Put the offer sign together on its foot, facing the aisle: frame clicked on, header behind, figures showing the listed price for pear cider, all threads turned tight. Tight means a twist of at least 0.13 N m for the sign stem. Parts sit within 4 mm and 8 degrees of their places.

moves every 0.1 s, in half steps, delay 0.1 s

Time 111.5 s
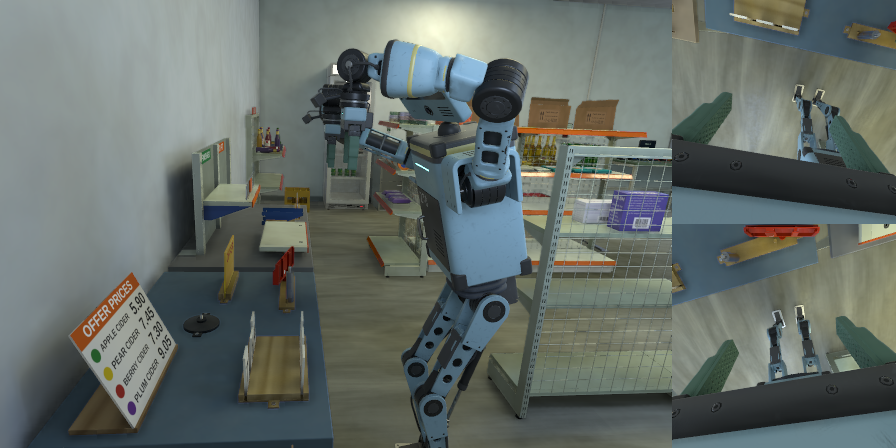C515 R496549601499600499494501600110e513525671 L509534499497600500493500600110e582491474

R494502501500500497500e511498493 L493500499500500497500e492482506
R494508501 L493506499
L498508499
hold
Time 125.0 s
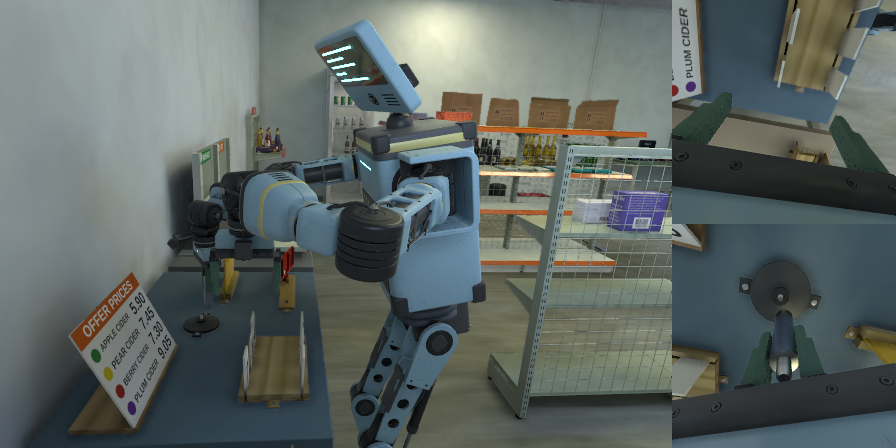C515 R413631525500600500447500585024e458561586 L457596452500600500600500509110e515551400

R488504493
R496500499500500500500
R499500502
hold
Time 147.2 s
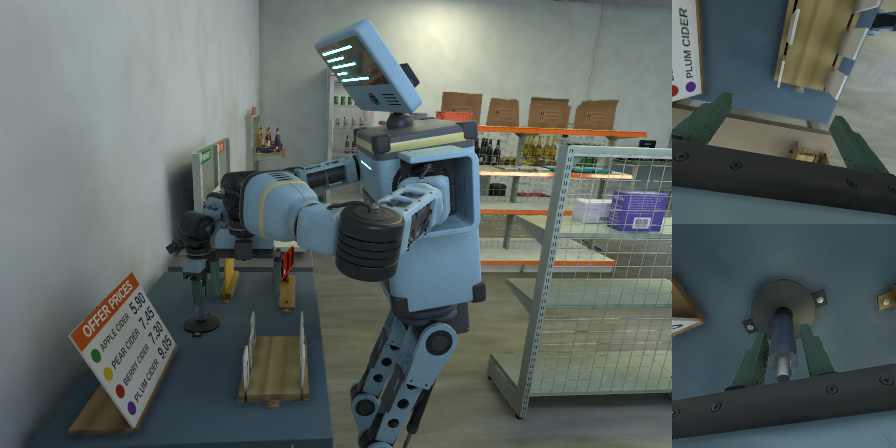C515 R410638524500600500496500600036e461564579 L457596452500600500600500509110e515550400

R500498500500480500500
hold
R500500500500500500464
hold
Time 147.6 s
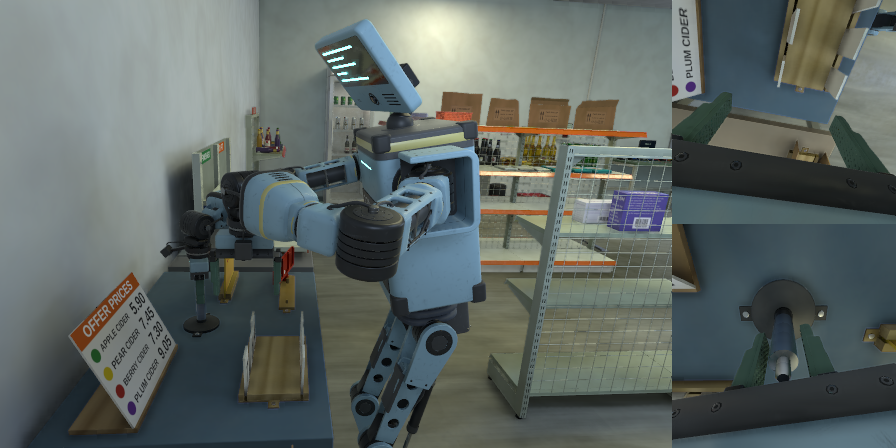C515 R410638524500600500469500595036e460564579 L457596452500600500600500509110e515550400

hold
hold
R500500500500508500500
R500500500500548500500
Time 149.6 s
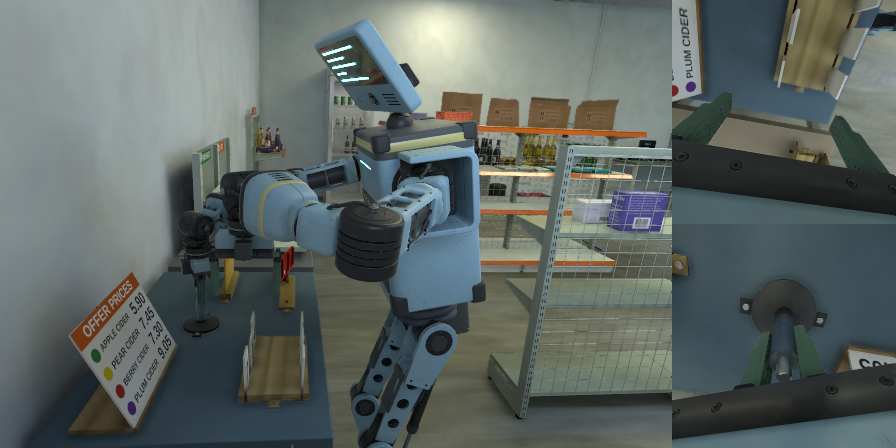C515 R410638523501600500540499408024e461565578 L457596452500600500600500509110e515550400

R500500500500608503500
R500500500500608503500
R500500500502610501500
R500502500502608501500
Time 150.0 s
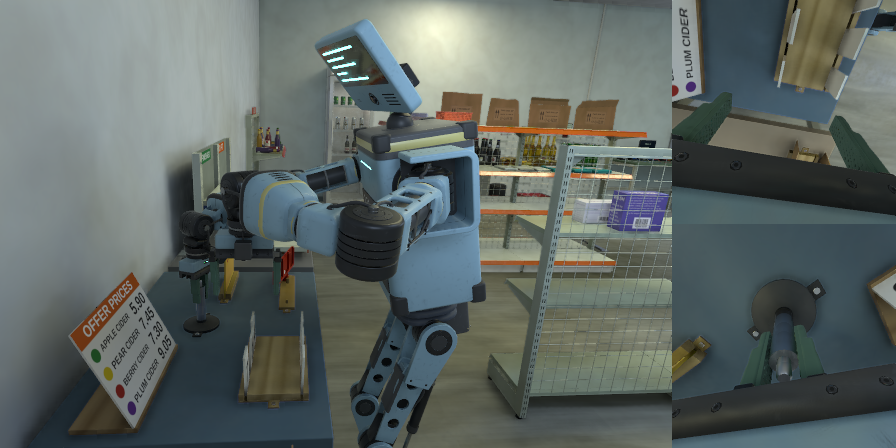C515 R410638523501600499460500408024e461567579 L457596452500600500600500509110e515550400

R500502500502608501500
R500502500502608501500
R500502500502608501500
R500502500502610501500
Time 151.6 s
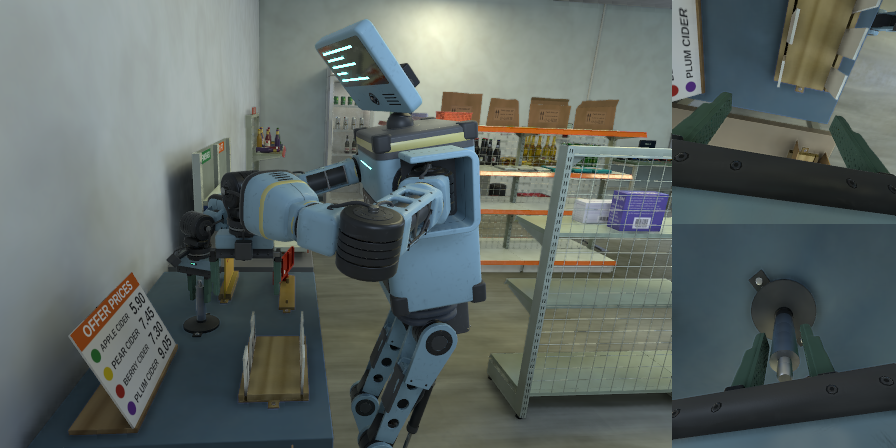C515 R410638524500600500403500522036e462568579 L457596452500600500600500509110e515550400

R501500498500400500500
R500500500500400500500
R500500500500400500500
R500500500500400500500
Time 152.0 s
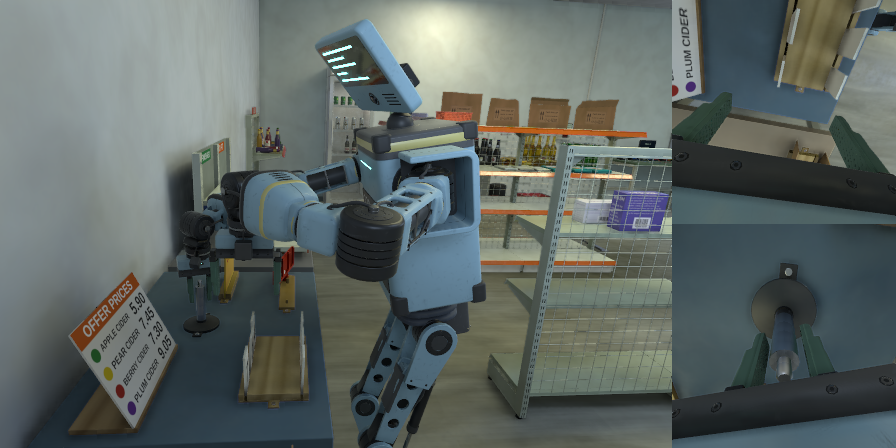C515 R410638524500600500414500449036e461567579 L457596452500600500600500509110e515550400

R500500500500400500500
R500500500500398500500
R500500500500398500500
R500500500500400500500
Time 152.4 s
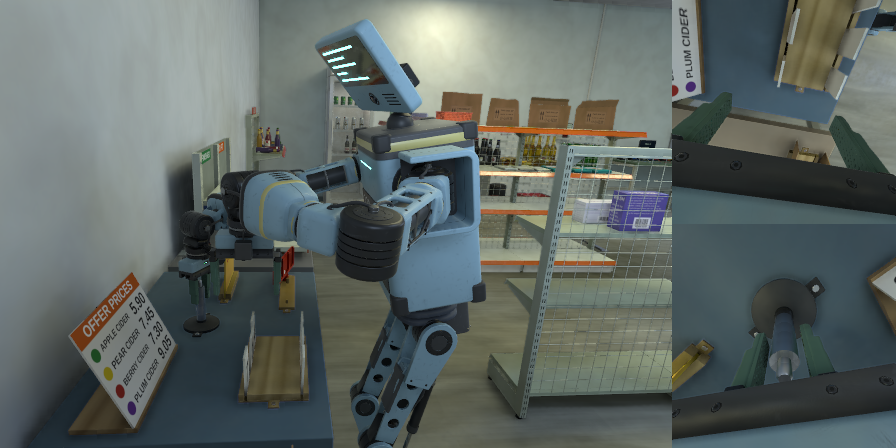C515 R410638524500600500473500404036e461567579 L457596452500600500600500509110e515550400

R500500500500400500500
R500500500500400500500
R500500500500398500500
R500500500500400500500
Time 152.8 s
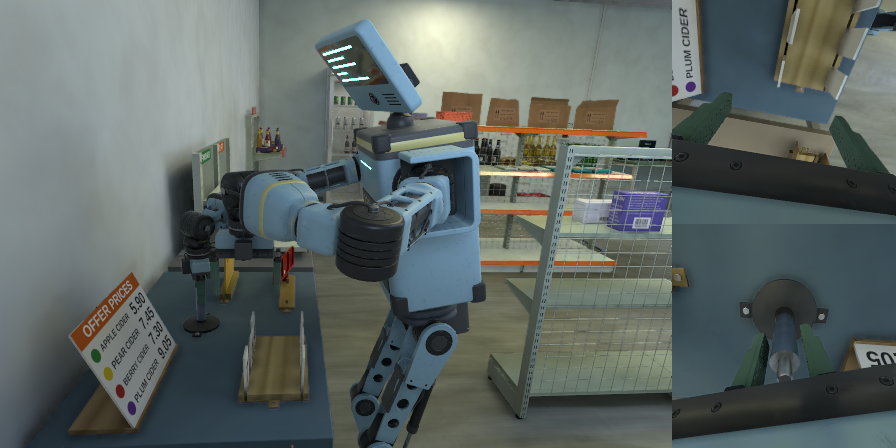C515 R410638524500600499548499412036e461566579 L457596452500600500600500509110e515550400

R500500500500400500500
R500500500502400501500
R498500499502400501500
R498500499501400498500
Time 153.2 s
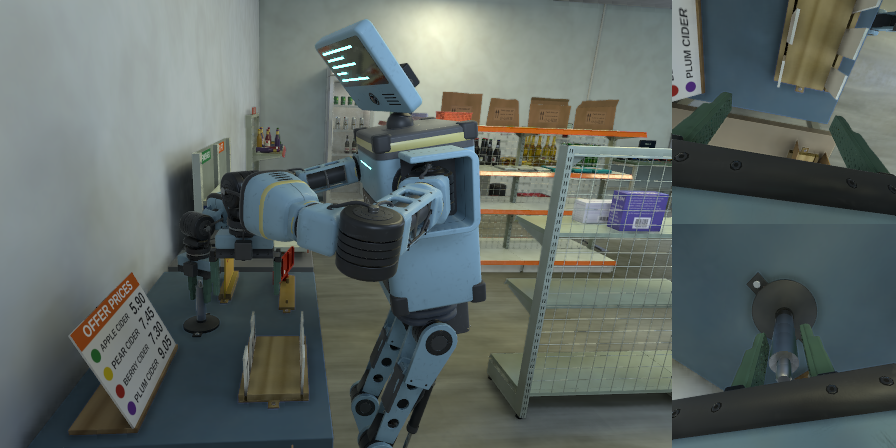C515 R410638524500600500596500471036e461566579 L457596452500600500600500509110e515550400

R500500500501398498500
R502500501500398500500
R500500503500398500500
R500500500501400498500
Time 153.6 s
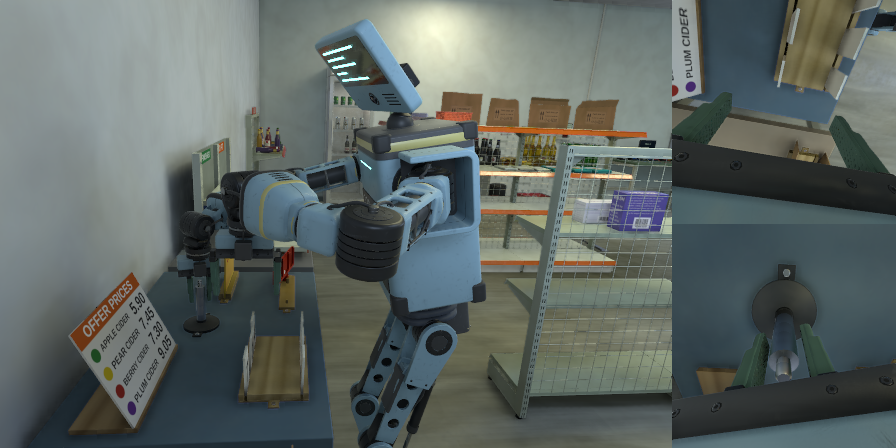C515 R410638524500600500589500546036e461565579 L457596452500600500600500509110e515550400

R500500497501400498500
R501500498500424500500
R499500502500464500500
hold
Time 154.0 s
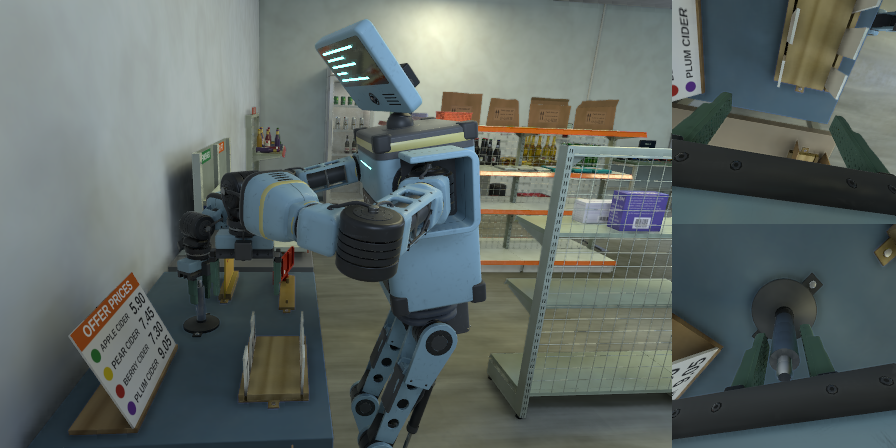C515 R410638523500600500545500590036e461565578 L457596451500600500600500509110e515550400

hold
R500500500500502500464
hold
hold
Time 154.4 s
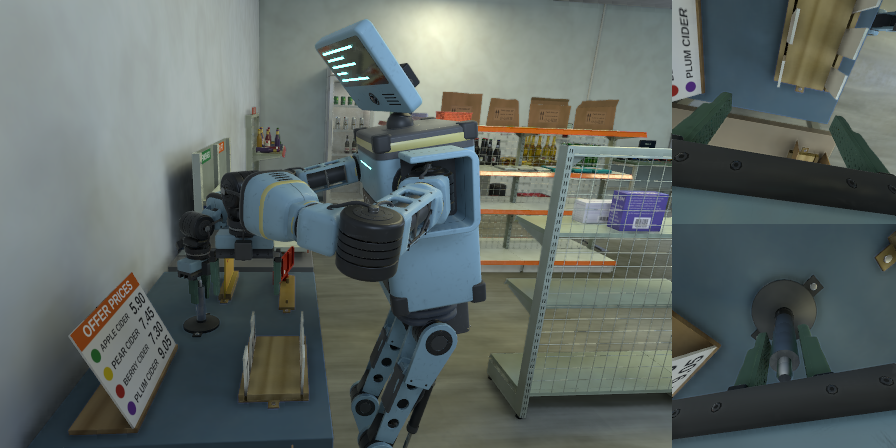C515 R410638523500600500544500590025e461565578 L457596452500600500600500509110e515550400

hold
R500500500500524500500
R500502500500568500500
R500502500500600500500
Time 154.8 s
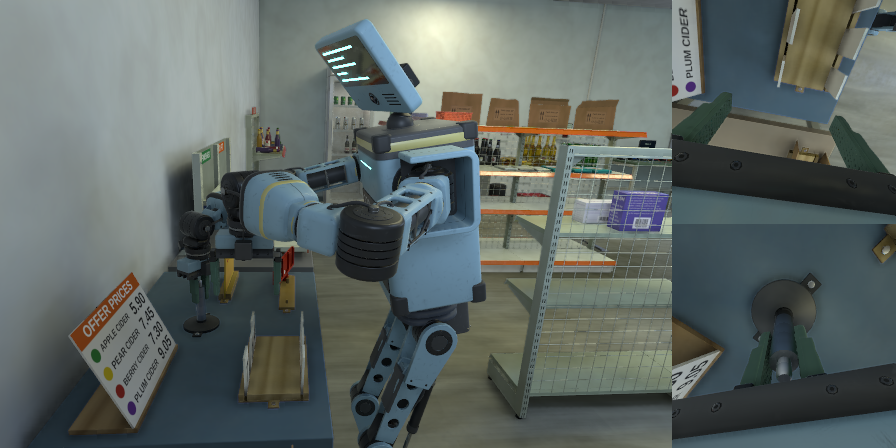C515 R410638523500600500556500583024e461565578 L457596452500600500600500509110e515550400

R500502500500608500500
R500502500499608502500
R500502500499608502500
R500502500499608502500
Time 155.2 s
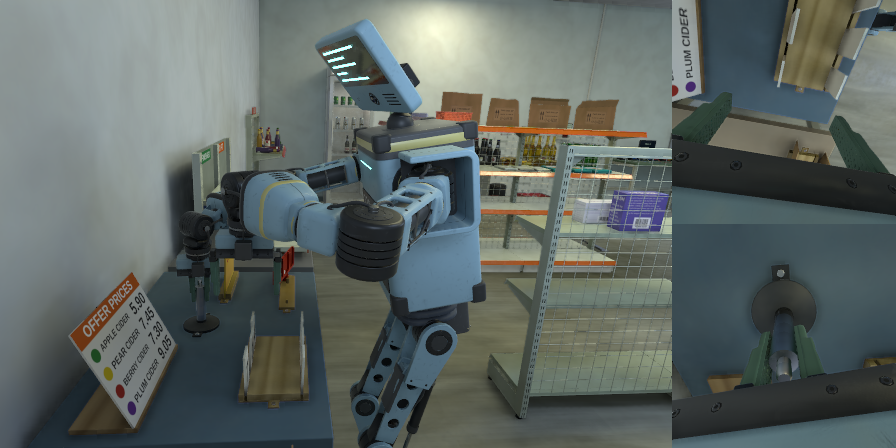C515 R410638524501600500599499515024e461565578 L457596452500600500600500509110e515550400

R500502500499608502500
R500502500499608502500
R500502500499610502500
R500502500500610503500
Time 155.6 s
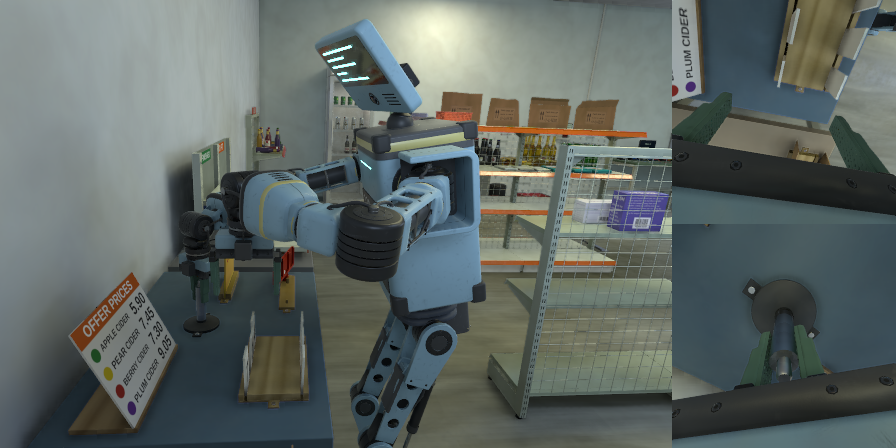C515 R410638523501600500578499437024e461566578 L457596452500600500600500509110e515550400

R500502500500608503500
R500502500500608503500
R499502502500610503500
R499502502500608503500
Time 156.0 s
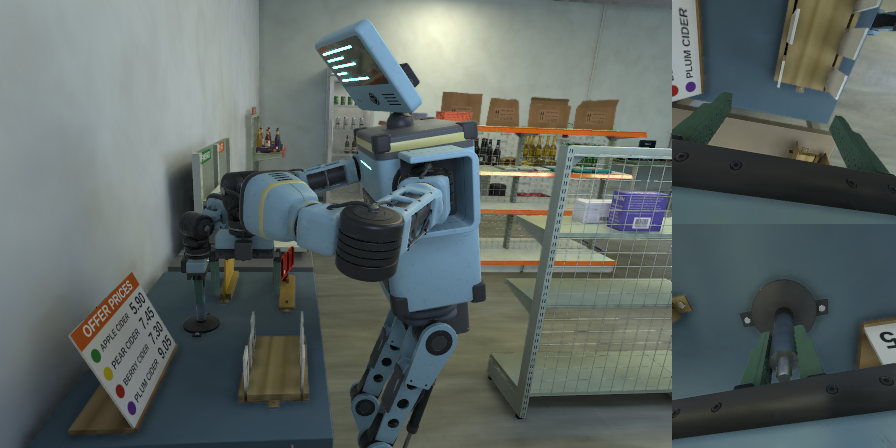C515 R410638523501600499505499400024e461566579 L457596452500600500600500509110e515550400

R499502502502608501500
R499502502502610501500
R499502502502610501500
R500502500502612501500
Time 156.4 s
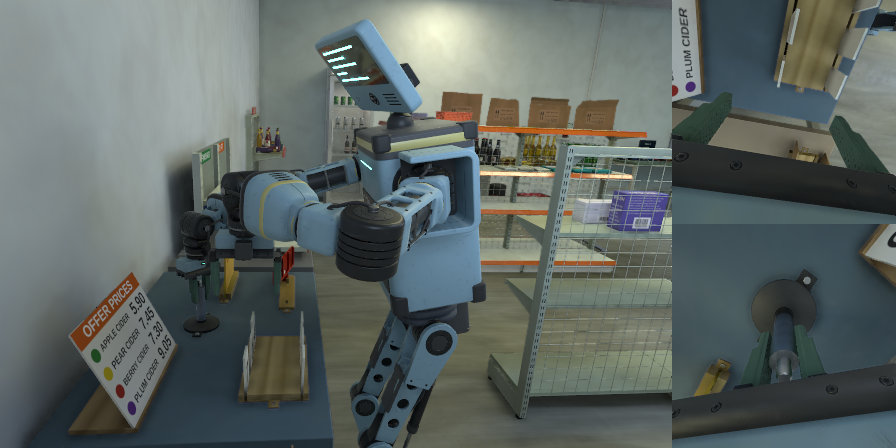C515 R410638523500600500431500428024e461567579 L457596452500600500600500509110e515550400

R500502500500614500500
R499502502499588502500
R500502500499544502500
hold
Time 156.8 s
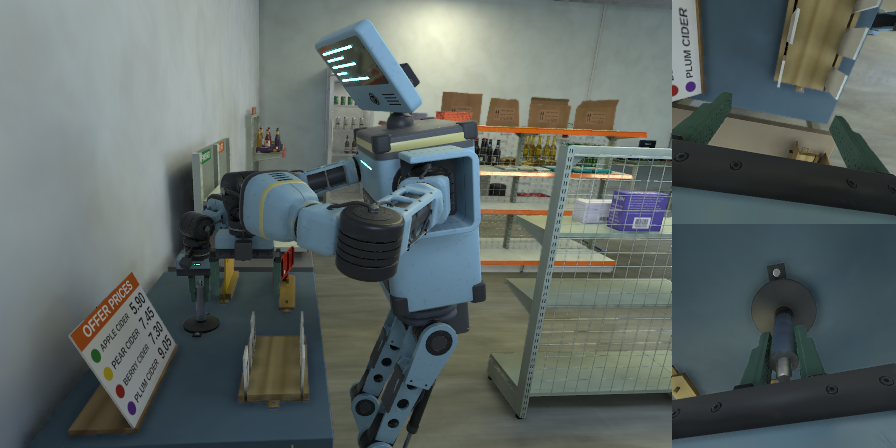C515 R410638523500600500401500487024e461567578 L457596451500600500600500509110e515550400

hold
R500502500499506502500
hold
hold
R500502500499506502516
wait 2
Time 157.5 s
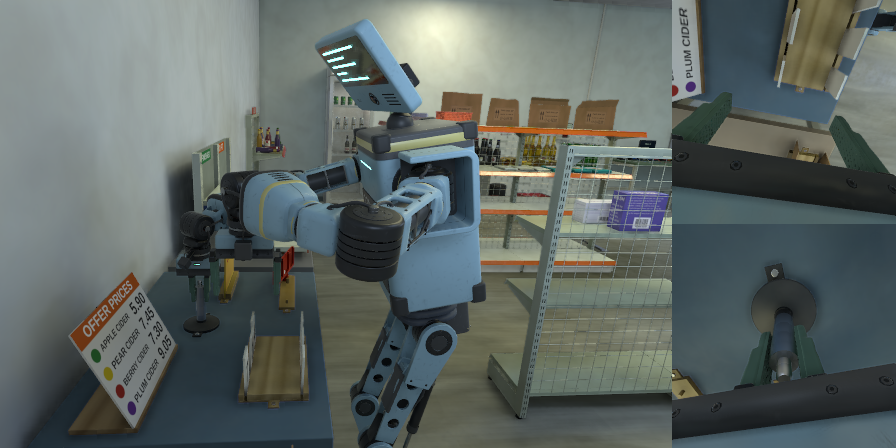C515 R410638523500600500401500489030e461567579 L457596452500600500600500509110e515550400

R498498499
R498490499500498500500
R500476500501496498500
R500452500500496500500
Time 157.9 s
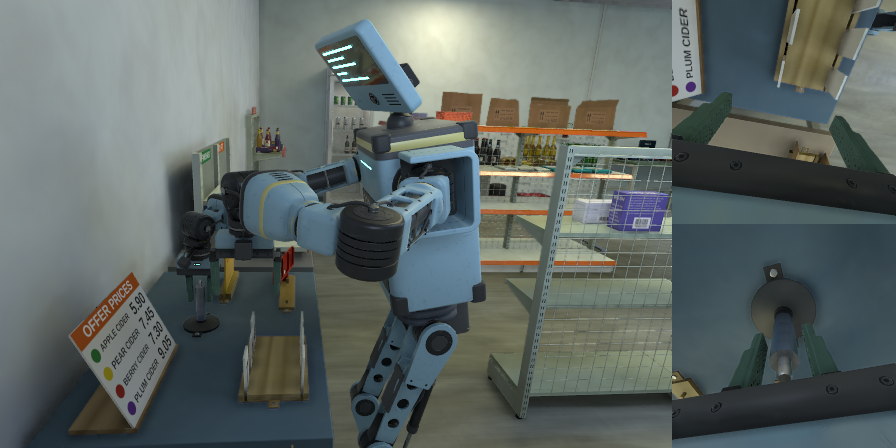C515 R410638524500600500401500490040e461567579 L457596452500600500600500509110e515550400

R500424500
R509420518500500500494
R529444547501504498500e484486583
R541470573501506498500
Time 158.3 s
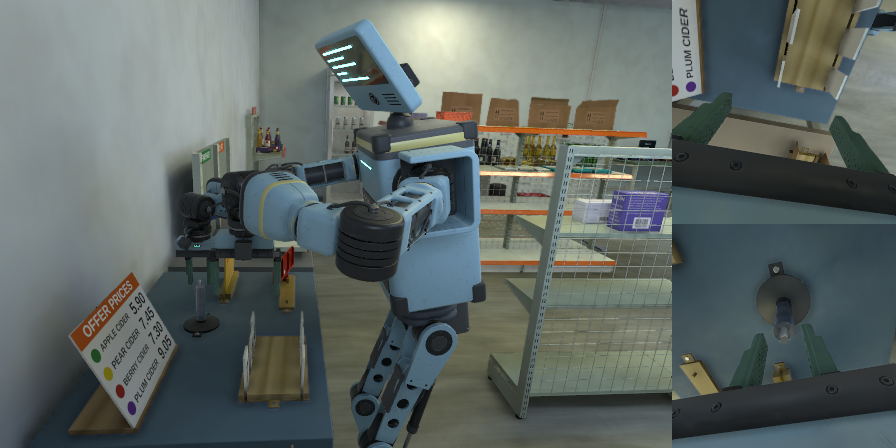C515 R411623525499600500401499488034e458560585 L457596451500600500600500509110e515550400

R548488586500508500500
R553496593498510499500
R556502595498510499500
R556500595501508498500
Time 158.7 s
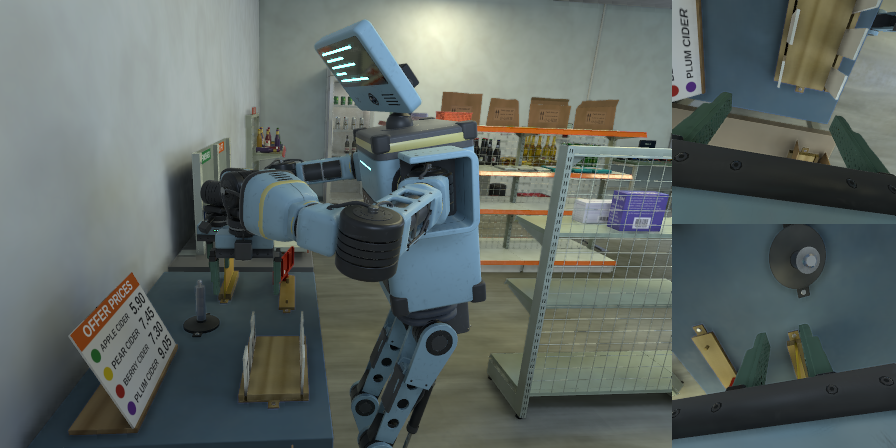C515 R421619543499600500400499494034e458561611 L457596452500600500600500509110e515550400

R555502594501508498500
R555502594500510497500
R556502595500510497500
R558502597501508498500
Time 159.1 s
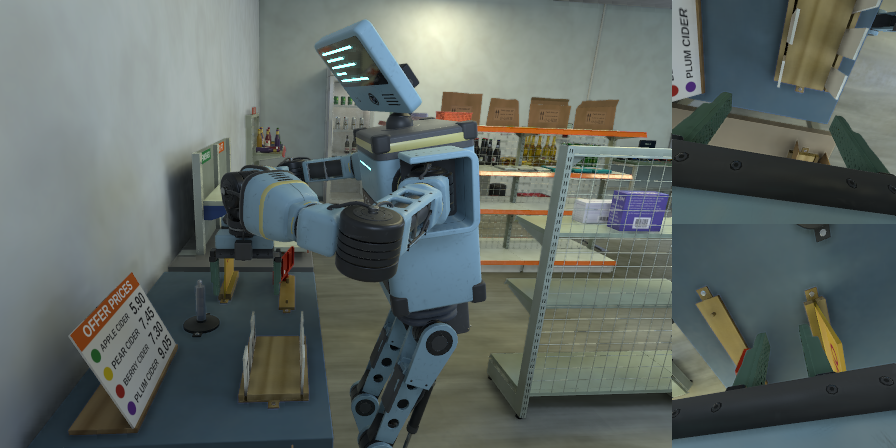C515 R433619564499600500400499501034e464562634 L457596452500600500600500509110e515551400

R556502595500508500500
R555500594500510500500
R556500595501510498500
R555504594500508497500e578478575
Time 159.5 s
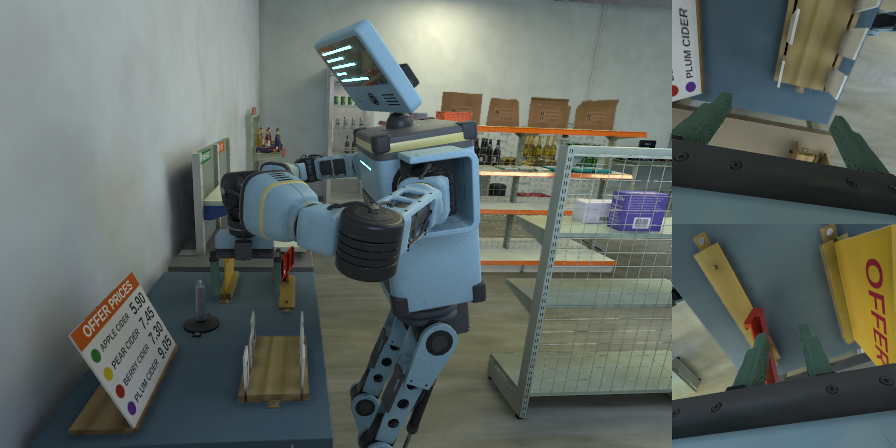C515 R445619585499600500400499508034e478560655 L457596452500600500600500509110e515551400

R551512586500508497500
R542522571500508500500
R524530540
R506526515501502498500
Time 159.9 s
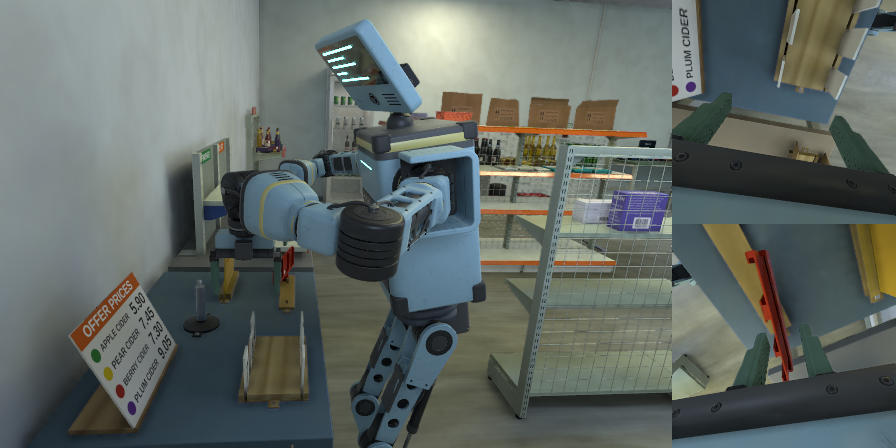C515 R456621604500600499401500515034e495557670 L457596452500600500600500509110e515550400

R500516503501502498500
R500504500
hold
hold
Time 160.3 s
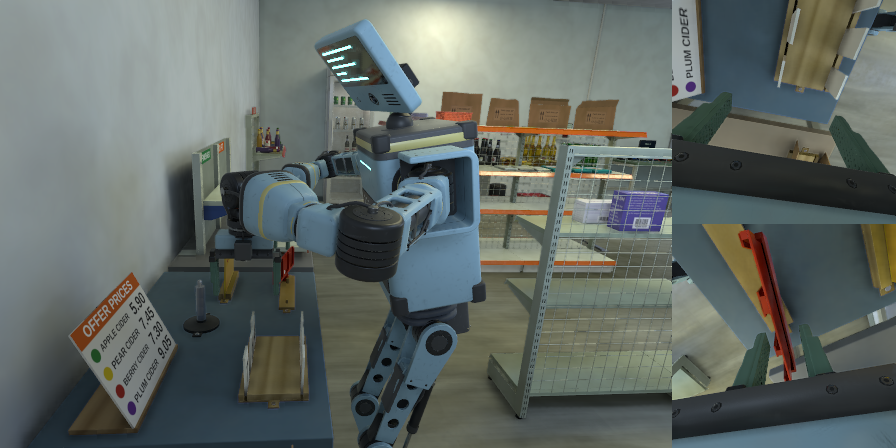C515 R457625606500600500401500516034e497558671 L457596451500600500600500509110e515550400

R503514500500500500496 L500516500500500500460
R505530497 L500536500500500500460
R505556497500502500500 L501566498500500500460
R504576498 L501590498500498500460
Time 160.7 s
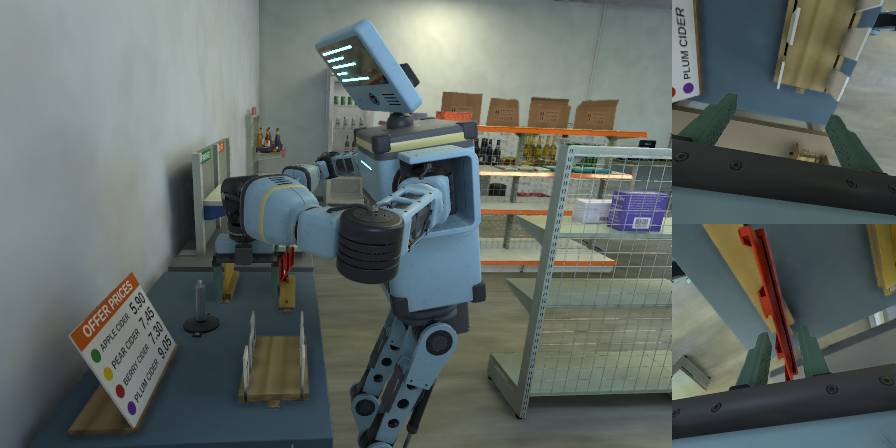C515 R457628606500600500401500516030e497559671 L457600452500600500600500509093e515552400

R503580500 L501600498500498500460
R500564500 L502594501499498502466
R500542500e494510492 L502572501
R500520500 L500546500
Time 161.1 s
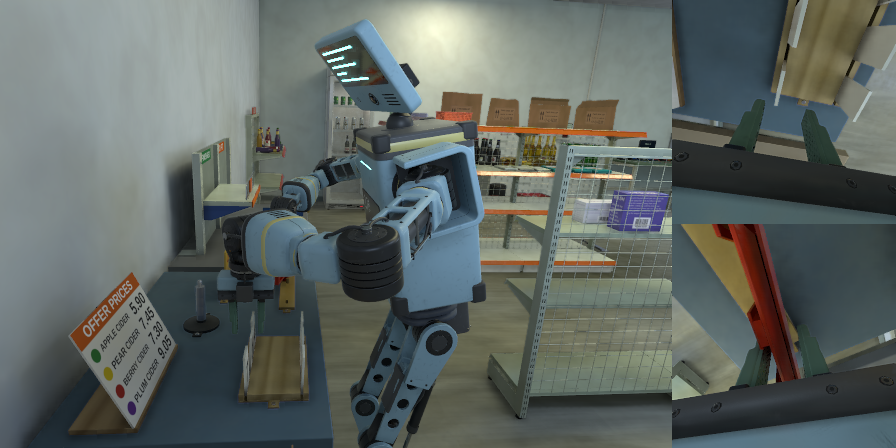C515 R458644606500600500401500517030e496565669 L457621451500600500599500511035e516559401

R498506499 L500520500
hold
L500500500
R500500500500500500470
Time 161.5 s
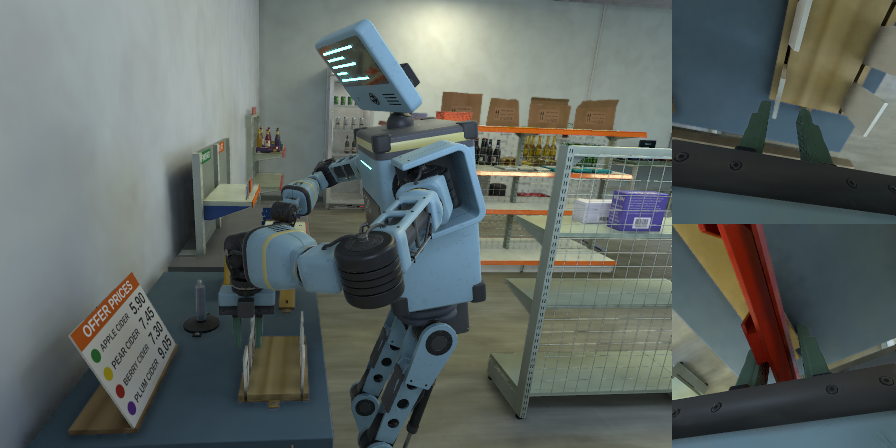C515 R458647606500600500401500517030e495566668 L457627452500600500599500511030e516562402

hold
hold
hold
R500498500
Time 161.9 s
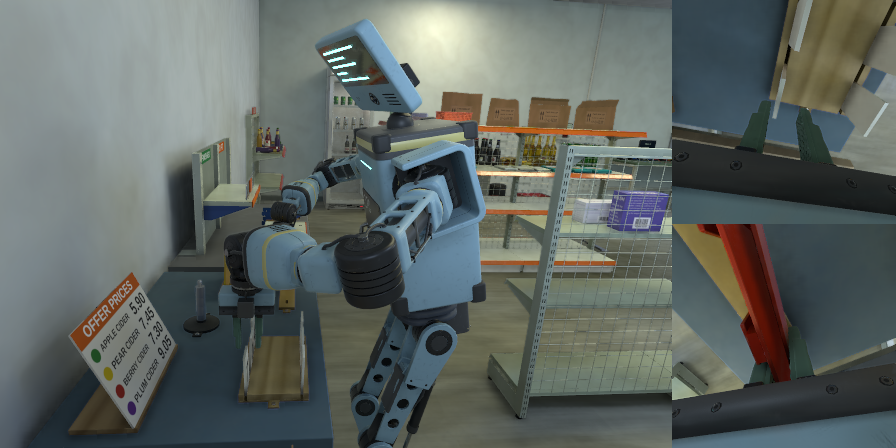C515 R458647606500600500401500517011e495566668 L457627451500600500599500511030e516562402

R500492500
R500480500
R500452500
R500422500
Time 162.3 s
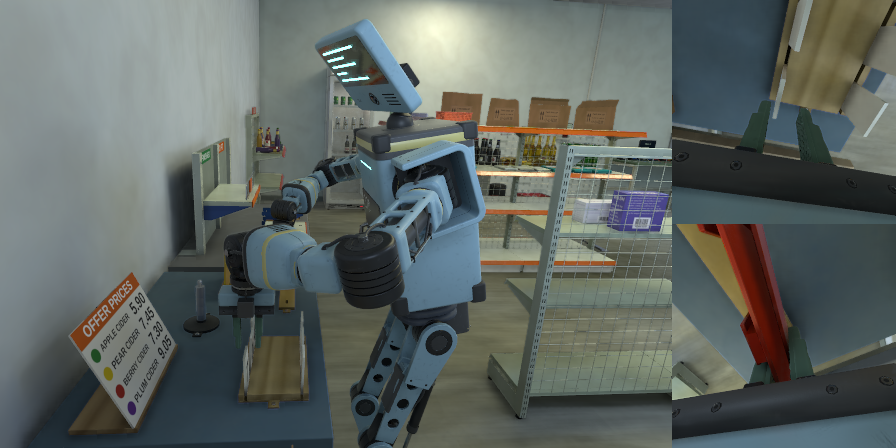C515 R458644606500600500401500517011e495565668 L457627452500600500599500511030e516562402

R500402500
R500396497
R493398486
R483406470e467472486
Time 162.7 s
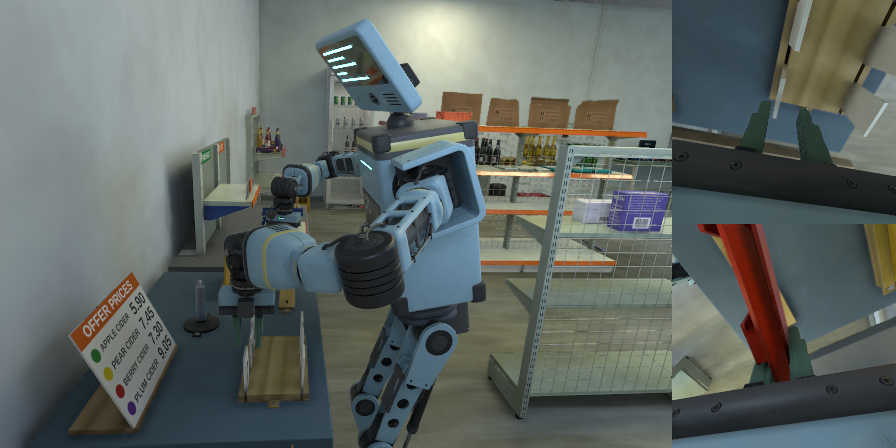C515 R458622605500600500401500517011e497558671 L457627452500600500599500511030e516562402

R465432445500494500500
R451460424500490500500
R445482413500490500500
R443496409500490500500
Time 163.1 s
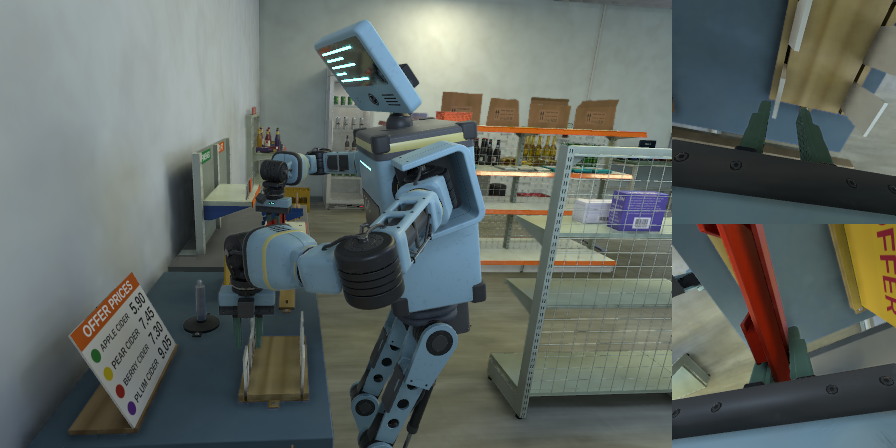C515 R449610592500600500401500512011e485555663 L457627451500600500599500511030e516562401

R444500410500490500500
R444500410500490500500
R443500412499488502500e445498413
R443500409499488502500
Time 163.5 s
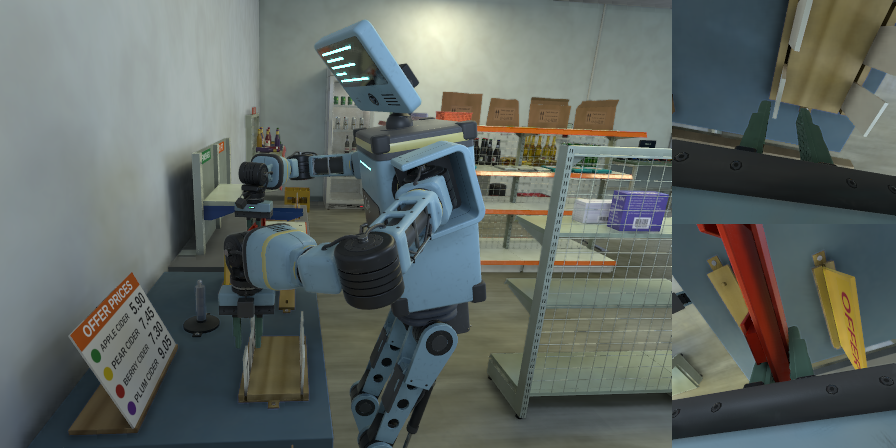C515 R437610571501600500400501504011e469558644 L457627452500600500599500511030e516562401

R443500409499490502500
R446502412500490500500
R443500412499490502500
R443502412499490502500
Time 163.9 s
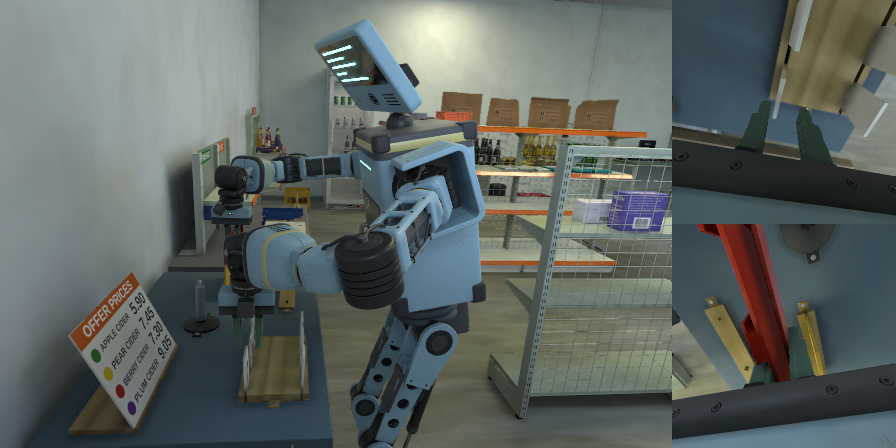C515 R425610551501600500400501495011e459557623 L457627452500600500599500511030e516562402

R443506412500492503500
R445508413500494503500
R448510421
R457512436
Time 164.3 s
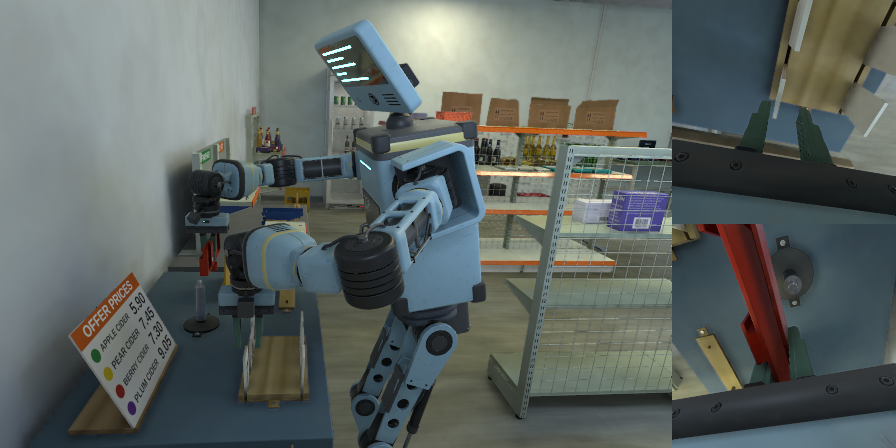C515 R413611531500600500401500490011e456556598 L457627451500600500599500511030e516562402

R472508459
R485504480
R494500495500500500500
hold
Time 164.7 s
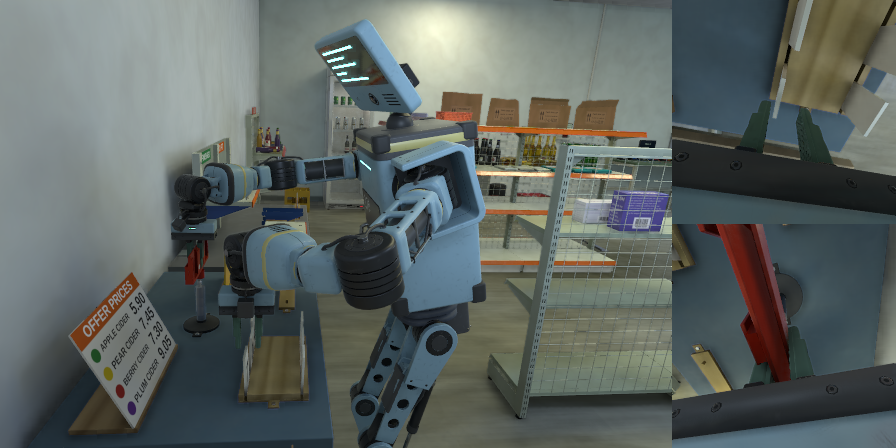C515 R408613523500600500401500490011e458555582 L457627451500600500599500511030e516562402

hold
hold
R500504500
R500510500
R500512500
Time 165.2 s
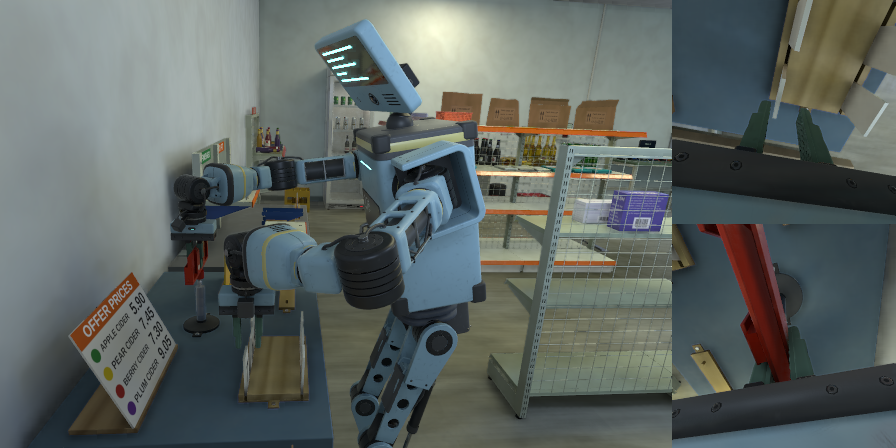C515 R408614523500600500401500490011e458555581 L457627451500600500599500511030e516562402

R500512500
R500514500
R500516500
R500518500
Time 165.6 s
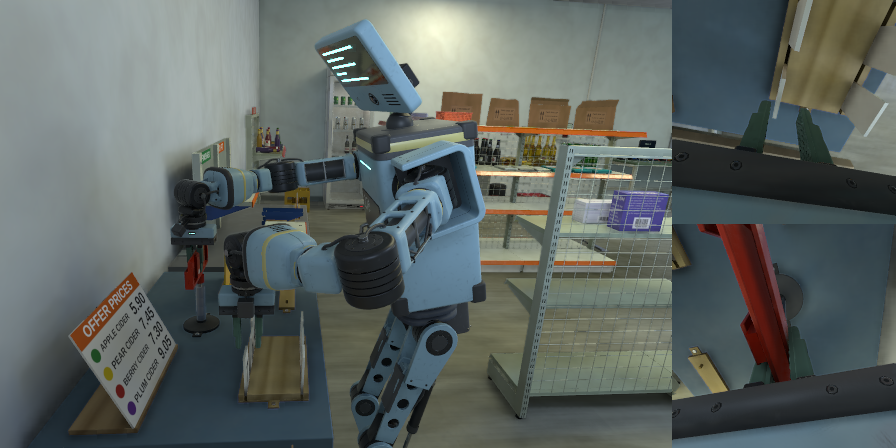C515 R408617523500600500401500490011e458557581 L457627451500600500599500511030e516562402

R500518500
R500518500
R500520500
R500528500
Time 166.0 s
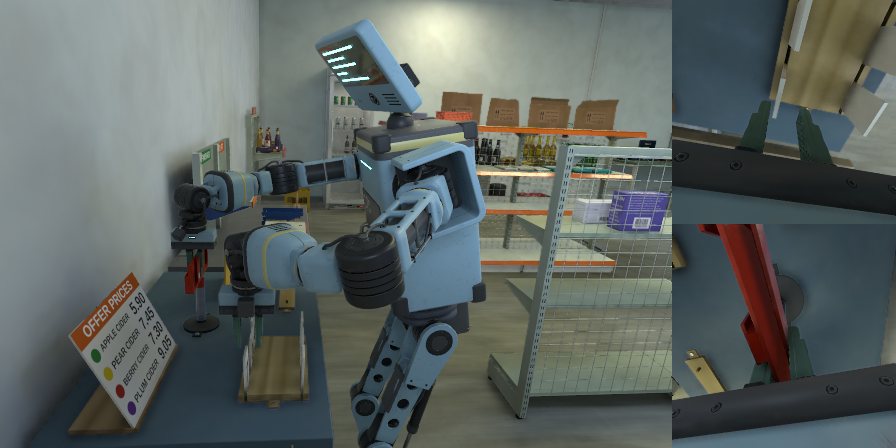C515 R408619523500600500401500490011e459558580 L457626452500600500599500511030e516562402

R500534500
R500540500
R500542500
hold
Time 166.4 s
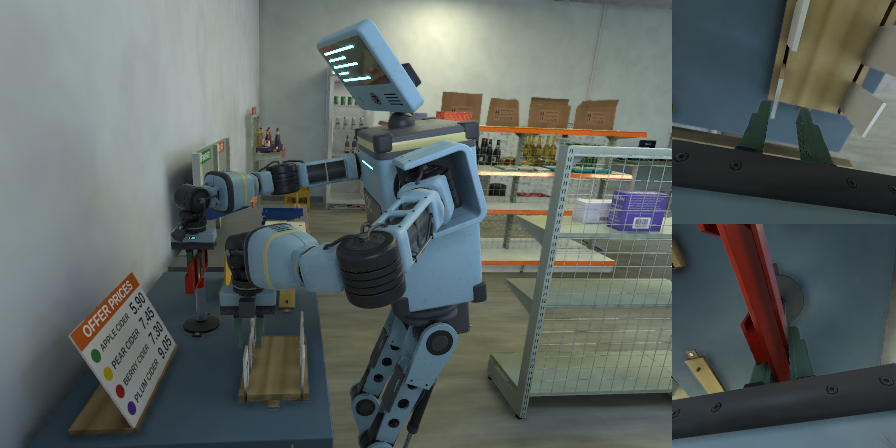C515 R408620523500600500401500490011e459558579 L458627452500600500599500511030e516562402

hold
hold
hold
R500532500
R500522500
